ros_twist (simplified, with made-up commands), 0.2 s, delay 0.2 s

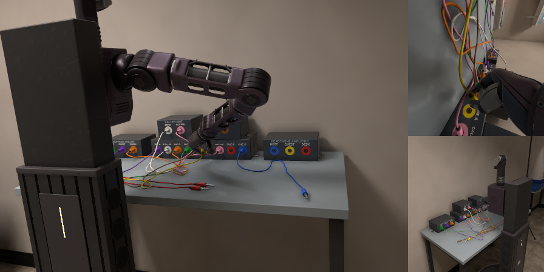R 398 -185 54, 77 -2 -64, 2 100 -1, 2, tips 7 29 104, 16 49 106, 6 38 52, -9 36 47, -18 35 43. Base. Camera -800 -664 363, 91 36 -19, 35 -93 -8

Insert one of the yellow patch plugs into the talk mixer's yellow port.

twist: {linear: {x: 0.003, y: 0.000, z: -0.003}, angular: {x: 0.00, y: 0.01, z: -0.01}}
gripper: {position: 0.000}
thumb: {thumb_x: -0.005, thumb_y: 0.002, thumb_z: 0.000}
index: {index_x: 0.000, index_y: 0.000, index_z: 0.000}
middle: {middle_x: 0.000, middle_y: 0.002, middle_z: 0.007}
ring: {ring_x: 0.002, ring_y: -0.002, ring_z: 0.005}
little: {little_x: 0.000, little_y: 0.000, little_z: 0.000}
cmd_vel: {linear: {x: 0.000, y: 0.000}, angular: {z: 0.00}}
